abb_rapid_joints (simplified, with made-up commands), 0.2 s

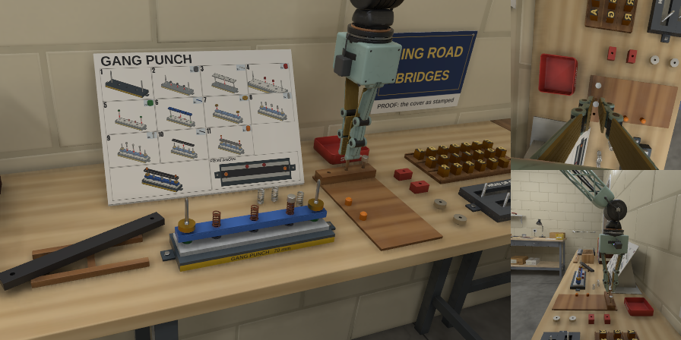R joints -6 52 78 0 49 -85, 954 89 84, 0 0 -100, -100 0 0, 14. Torso joints 162. Camera 142 645 533, 81 -33 -48, -35 -94 6
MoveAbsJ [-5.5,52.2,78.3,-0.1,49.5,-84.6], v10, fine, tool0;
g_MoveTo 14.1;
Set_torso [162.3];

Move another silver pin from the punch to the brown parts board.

MoveAbsJ [-5.5,52.5,78.4,-0.1,49.0,-84.6], v30, fine, tool0;
g_MoveTo 0.4;
